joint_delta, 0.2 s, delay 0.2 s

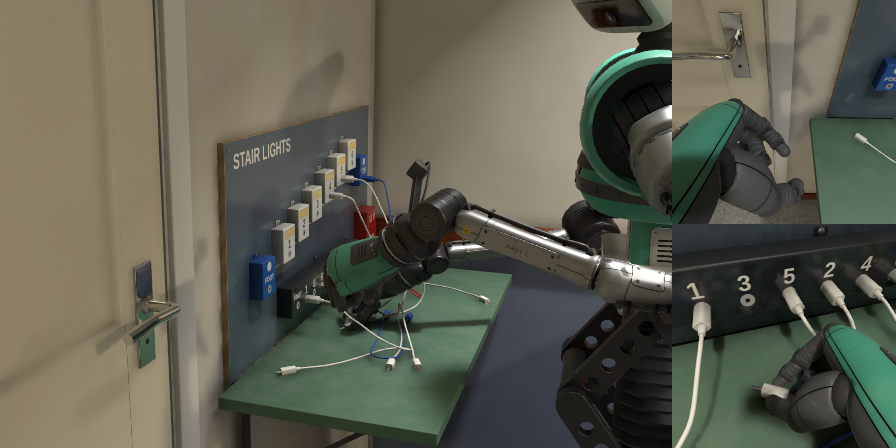R joints 10 23 -28 89 -3 -42 86, 542 -149 814, 35 48 -81, 81 -58 1, 1, tips 17 34 125, 17 56 126, 6 43 71, -10 40 63, -21 39 57. L joints -30 51 30 128 67 -54 41, 404 313 1031, 16 -57 -81, -96 -28 0, 14, tips 15 -26 124, 15 -67 126, 7 -43 74, -10 -40 66, -21 -39 60. Torso joints 355. Base. Camera 102 1349 1389, 29 -93 -23, -95 -30 1

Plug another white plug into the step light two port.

R501500500502502495498499t500516495i502483493m500500496r500500496l500501497 L501501499499500500501499t500500500i500500500m500500500r500499500l501500499 B500500500
